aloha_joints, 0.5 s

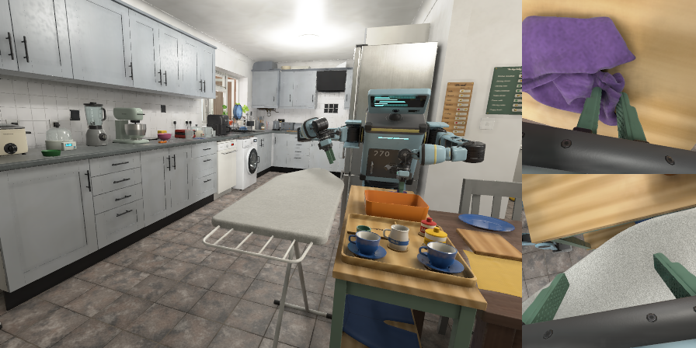R joints 113 66 -71 99 109 -91 -55, 499 -325 981, 0 39 -92, 100 0 0, 110. L joints 111 23 -97 117 71 -85 6, 414 48 817, 14 0 -99, -99 0 -14, 21. Torso joints 377. Base. Camera 2060 -177 1207, -92 -34 -20, -35 94 3
[1.940, 0.401, -1.697, 2.046, 1.231, -1.484, 0.102, 0.19, 1.975, 1.148, -1.240, 1.733, 1.900, -1.580, -0.954, 1.00, 0.377, 0.000, 0.000, 0.000]

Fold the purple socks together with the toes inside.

[1.935, 0.399, -1.698, 2.008, 1.228, -1.472, 0.068, 0.03, 1.975, 1.147, -1.240, 1.731, 1.899, -1.580, -0.955, 1.00, 0.377, 0.000, 0.000, 0.000]
